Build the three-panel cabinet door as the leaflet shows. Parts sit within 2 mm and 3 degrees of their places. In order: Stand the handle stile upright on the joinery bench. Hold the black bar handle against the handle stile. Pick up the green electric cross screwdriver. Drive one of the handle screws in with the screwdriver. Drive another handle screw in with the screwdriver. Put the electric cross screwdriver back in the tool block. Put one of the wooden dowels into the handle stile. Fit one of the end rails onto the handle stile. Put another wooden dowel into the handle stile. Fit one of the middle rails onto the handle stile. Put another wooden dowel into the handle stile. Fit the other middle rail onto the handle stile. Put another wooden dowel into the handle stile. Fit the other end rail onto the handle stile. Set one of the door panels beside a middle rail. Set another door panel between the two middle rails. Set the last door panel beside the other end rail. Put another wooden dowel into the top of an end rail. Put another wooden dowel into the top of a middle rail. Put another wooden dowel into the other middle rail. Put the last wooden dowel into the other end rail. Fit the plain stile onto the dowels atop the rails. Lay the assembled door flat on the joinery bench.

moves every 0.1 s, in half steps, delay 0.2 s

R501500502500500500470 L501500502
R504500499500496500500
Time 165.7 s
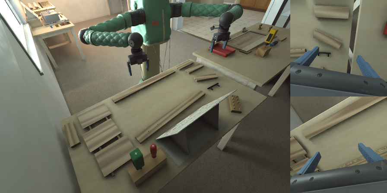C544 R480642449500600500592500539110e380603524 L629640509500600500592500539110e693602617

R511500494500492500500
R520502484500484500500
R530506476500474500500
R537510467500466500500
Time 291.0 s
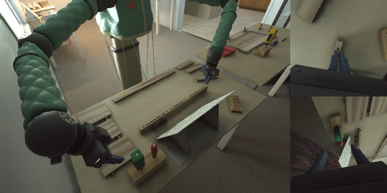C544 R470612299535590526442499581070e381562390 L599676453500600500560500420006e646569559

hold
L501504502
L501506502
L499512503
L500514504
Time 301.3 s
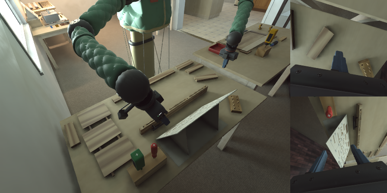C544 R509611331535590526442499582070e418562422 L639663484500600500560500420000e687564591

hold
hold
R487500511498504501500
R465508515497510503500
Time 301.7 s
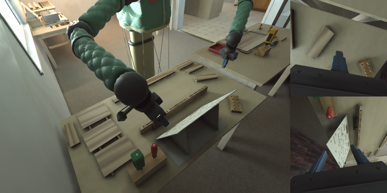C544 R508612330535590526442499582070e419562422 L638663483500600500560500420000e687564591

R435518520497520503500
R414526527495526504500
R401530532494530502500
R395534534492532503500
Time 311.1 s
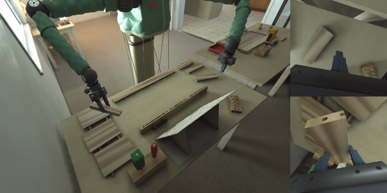C544 R433664390532585459516538591055e339548485 L638673483500600500560500420000e687574590

R602478539486464514500
R602480539484466514500
R603480541484466514500
R603480541484466514500
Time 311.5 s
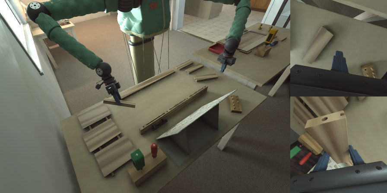C544 R454660398534584459488547587055e342551479 L638673483500600500560500420000e687574590

R597480539483468513500
R561488526490480508500
hold
R501498502
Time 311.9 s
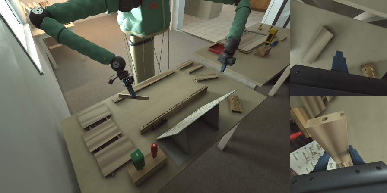C544 R473656405535583457466554577055e348555470 L638673483500600500560500420000e687574590

hold
R501500502
hold
R523496511494492502500
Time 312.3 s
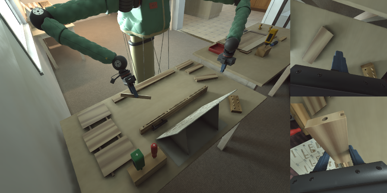C544 R475656406536583457464554576055e349556469 L638673483500600500560500420000e687574590

R560490525488480509500
R592484536481472513500
R603484541480468516500e560528431
R604484540480468514500e566526431
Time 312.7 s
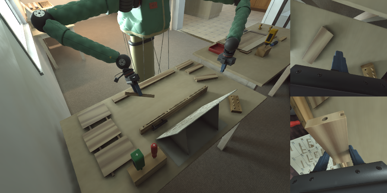C544 R483654408536582456455557569055e352558466 L638673483500600500560500420000e687574591

R610482543478464515500
R612484544478466517500
R603488541480468514500
R603488541478468515500
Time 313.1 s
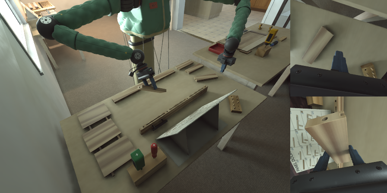C544 R504651416538580453435559548055e364563453 L638673483500600500560500420000e687574591

R600488540478470515500
R600488540478472515500
R602490539476470515500e609524438
R599492538476472515500e613518441
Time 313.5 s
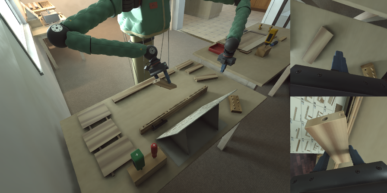C544 R523649423540577450422557526055e381570439 L638673483500600500560500420000e687574590

R602490539476472515500
R600492540476472515500
R600494540474472516500
R599496538474474516500e628512461
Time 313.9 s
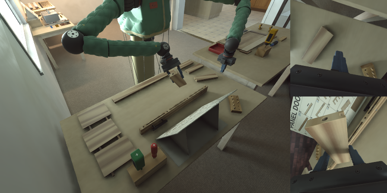C544 R546647431543572445413549497055e404575428 L638673483500600500560500420000e687574590

R597496537474474516500e629504467
R599496538472474517500e633502472
R597500539472476517500e634504480
R597502537472476517500e632502487
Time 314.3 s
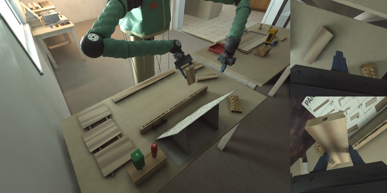C544 R567646438545567441411535471055e429577420 L638673483500600500560500420000e687574591

R597504537472476517500e632498494
R594508536472478517500e632498500
R588512536472480517500
R571522529477484513500
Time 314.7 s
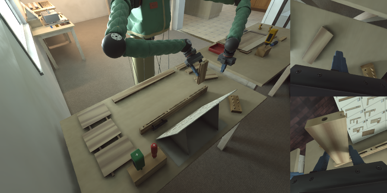C544 R587647446548560436414516451055e456578417 L638673483500600500560500420000e687574591

R551530522485488510500
R528532511489492506500
R511528507
R499518503
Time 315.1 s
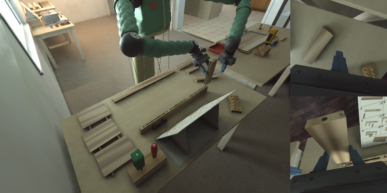C544 R601652451549555433419501441055e477579418 L638673483500600500560500420000e687574591

R496508501
hold
R498500501
hold
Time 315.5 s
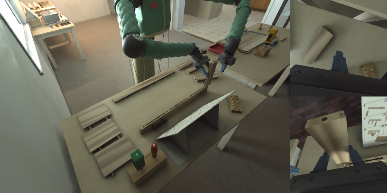C544 R602655451550554432420500440055e480581419 L638673483500600500560500420000e687574591

hold
hold
hold
R497500499
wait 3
R495502504
R492502507
R489504510
